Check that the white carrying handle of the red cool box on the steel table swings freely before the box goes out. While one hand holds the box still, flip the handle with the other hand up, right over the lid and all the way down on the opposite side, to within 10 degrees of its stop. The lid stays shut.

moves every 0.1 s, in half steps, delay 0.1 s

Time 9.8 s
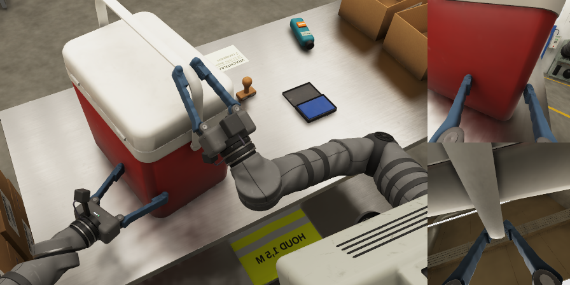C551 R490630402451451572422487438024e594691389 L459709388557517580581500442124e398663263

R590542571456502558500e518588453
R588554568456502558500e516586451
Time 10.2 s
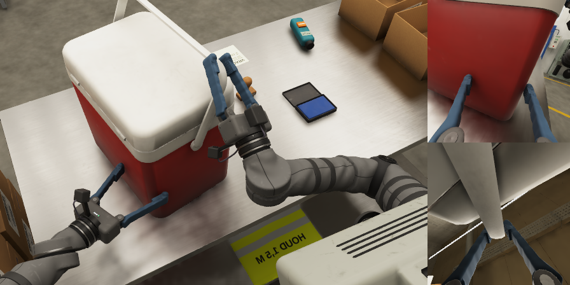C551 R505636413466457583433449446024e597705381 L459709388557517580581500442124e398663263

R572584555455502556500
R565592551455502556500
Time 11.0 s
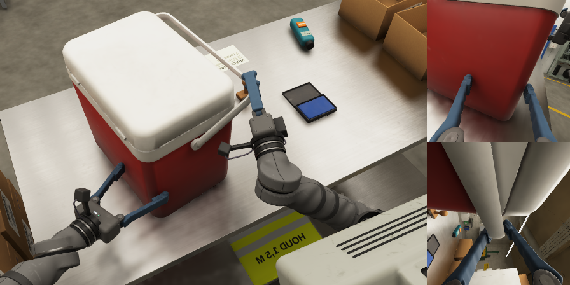C551 R522666427484487598481403484024e597728358 L459709388557517580581500442124e398663263

R507578504470502535500
R504564501476502530500
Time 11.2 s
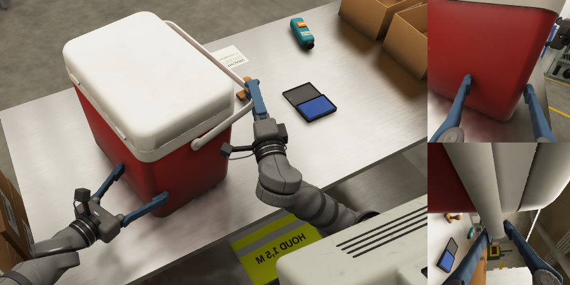C551 R523673428485495599493400493024e596731353 L459709388557517580581500442124e398663263

R500550500480502523500e487518465
R500538500486500517500
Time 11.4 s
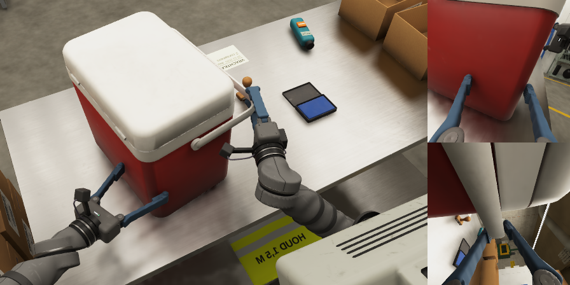C551 R523678428486500599501400500024e594733350 L459709388557517580581500442124e398663263

R500526500490500510500
R500516500494500506500
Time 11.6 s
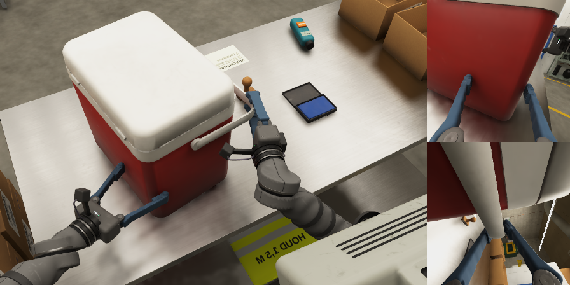C551 R523681428486503599506400504024e594734348 L459709388557517580581500442124e398663263

hold
hold
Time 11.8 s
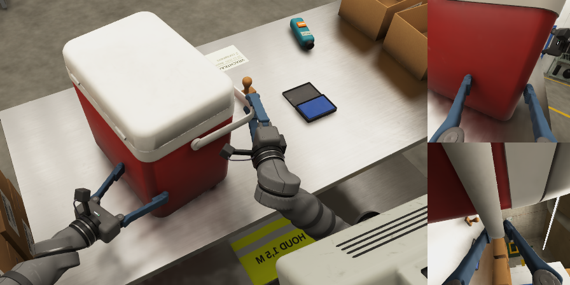C551 R523682428486504599507400505024e594734348 L459709388557517580581500442124e398663263

hold
hold
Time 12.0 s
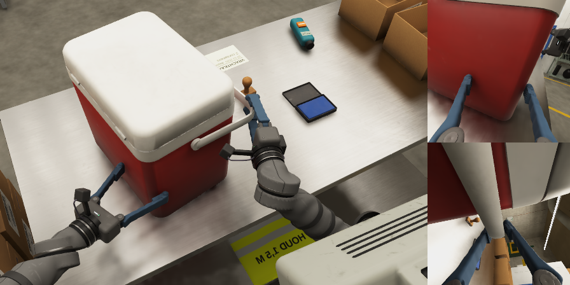C551 R523682428486505599507400506024e594734348 L459709388557517580581500442124e398663263

R500500500500500500532
hold
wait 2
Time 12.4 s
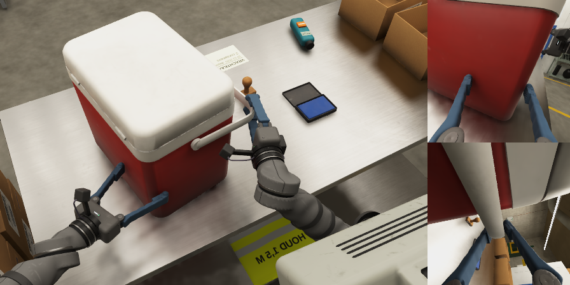C551 R523682428486505599507400506037e594734348 L459709388557517580581500442124e398663263

hold
hold
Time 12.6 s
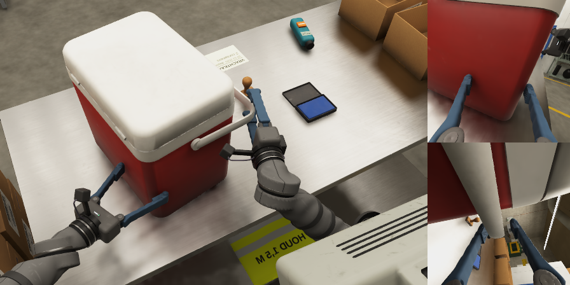C551 R523682428486505599507400506056e594734348 L459709388557517580581500442124e398663263

R503500492
R504500476
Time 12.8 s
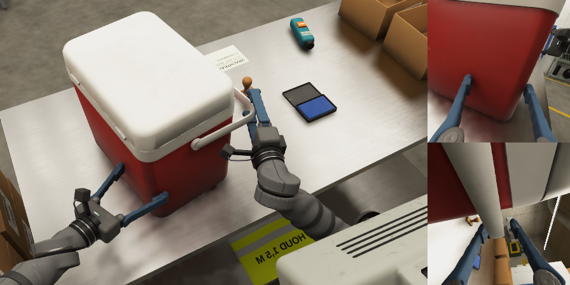C551 R523682427486504599507400506056e594734348 L459709388557517580581500442124e398663263

R509498452 L500502497
R510494431 L493502482
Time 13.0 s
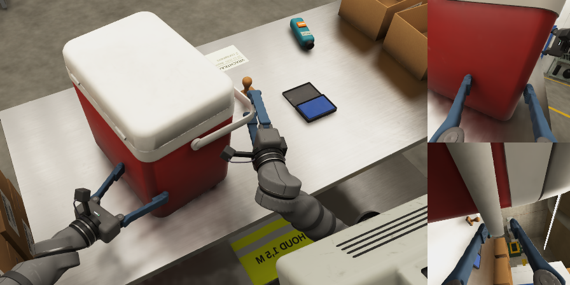C551 R524682425486505599507400506056e594735346 L459709388557517580581500442124e398663263

R512480415 L483498463
R512458407 L472490443
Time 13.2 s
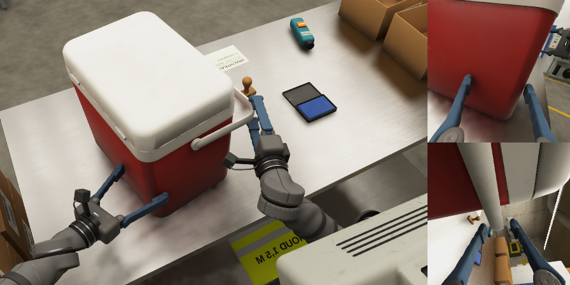C551 R525681418485505599507400506056e593737342 L458709386558517580581500441124e398663261

R513436414e442504470 L465482428
R510420428e424492486 L462474422
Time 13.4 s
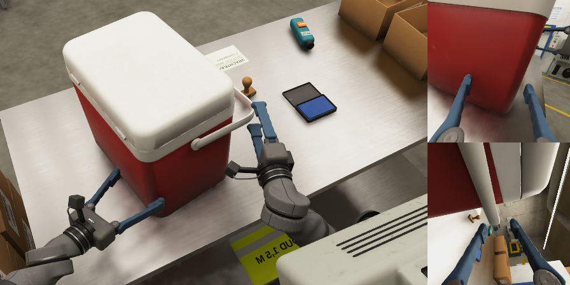C551 R526677411485505599507400506056e589738339 L456708381557517580581500442124e398661256

R509418446 L463470424
R506428463 L469470438
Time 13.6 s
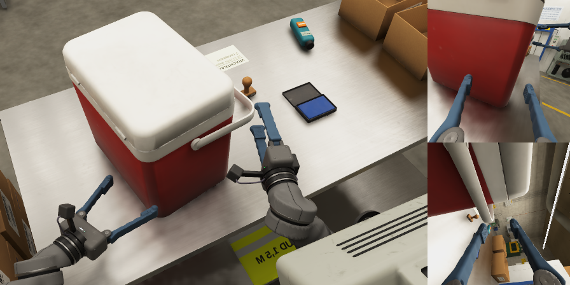C551 R526670406485505599507400506056e583737338 L452706374557517580581500442124e399659248

R503448477 L479476453
R503470489
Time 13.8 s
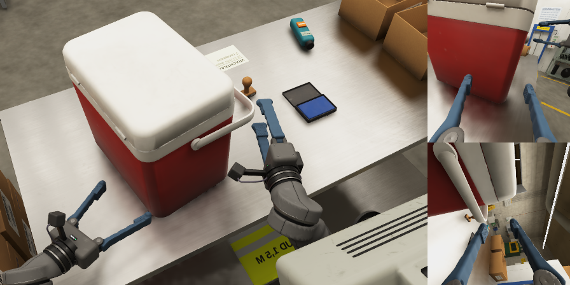C551 R527666404485505599507400506056e577735338 L450704370557517580581500442124e400657243

hold
L499498496
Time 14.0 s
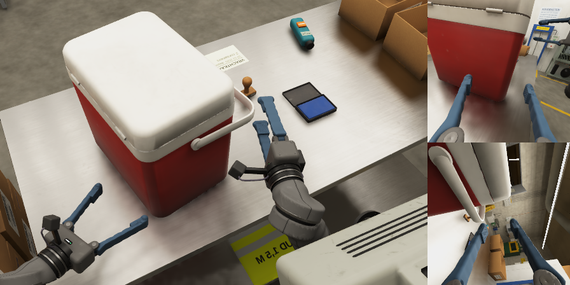C551 R527664403485505599507400506056e576735338 L450703369558517580581500442124e400657241

hold
R500498500
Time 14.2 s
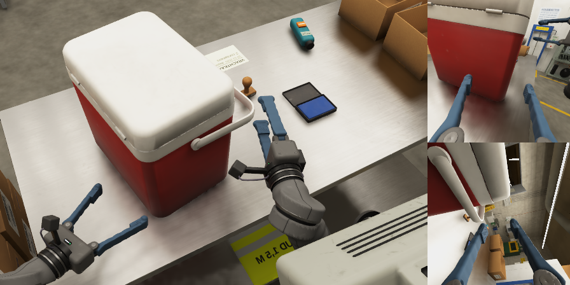C551 R527664403486505599507400506056e576735338 L450703368558517580581500441124e400657241

hold
hold
